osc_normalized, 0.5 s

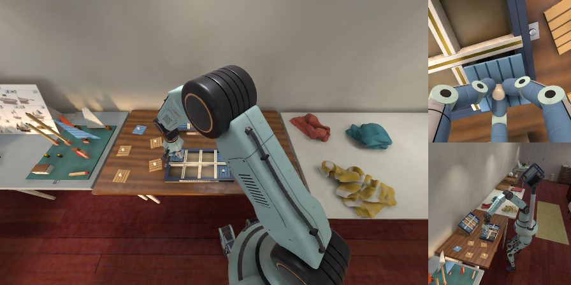R 469 292 62, 7 6 -100, 86 51 9, 9, tips 0 -14 146, 11 6 145, -11 6 145. Base. Camera 43 193 713, 56 -14 -82, -24 -97 0

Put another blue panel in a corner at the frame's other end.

[-0.009, -0.007, -0.059, -0.038, 0.023, 0.015, 1.00, 0.000, 0.000, 0.000, 0.000, 0.000, 0.000, 0.000, 0.000, 0.000, 0.000, 0.000, 0.000]
